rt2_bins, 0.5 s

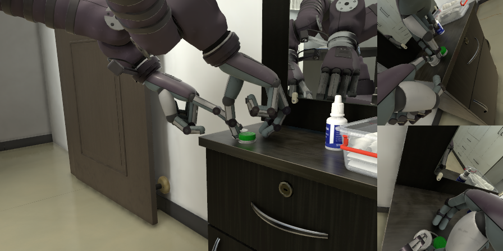R 673 -431 641, 11 6 -99, 64 -77 3, 37, tips 14 16 140, 24 67 141, 6 67 140, -9 32 70, -22 31 63. L 650 -288 604, 3 -6 -100, -43 90 -7, 0, tips 35 -89 105, 40 -161 106, 5 -32 67, -9 -30 61, -22 -30 56. Camera 93 -680 789, 81 54 -21, 55 -84 -4

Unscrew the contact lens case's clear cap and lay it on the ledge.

0 128 128 128 128 128 128 195 128 127 128 128 120 128 128 121 128 128 128 128 128 128 128 128 128 128 128 128 128 255 128 128 128 126 128 128 128 128 128 128 128 128 128 128 128
